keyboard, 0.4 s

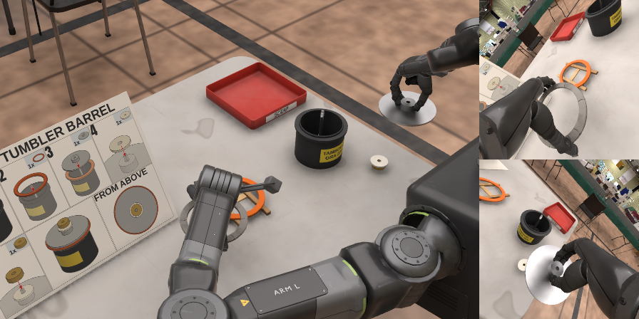R 389 889 1222, 0 100 1, -78 -1 63, 26, tips 15 24 124, 24 65 125, 6 65 126, -10 43 56, -22 42 51. L -38 964 919, 0 100 3, 19 3 -98, 96, tips 16 26 115, 21 -120 116, 4 -120 117, -12 -118 115, -28 -109 99. Base. Camera 1062, 0 66 75, 100 -1 0

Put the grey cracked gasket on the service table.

R> x15 L> a7 f61 s9 index 0 -1 -1 middle 1 1 0 ring -1 1 1
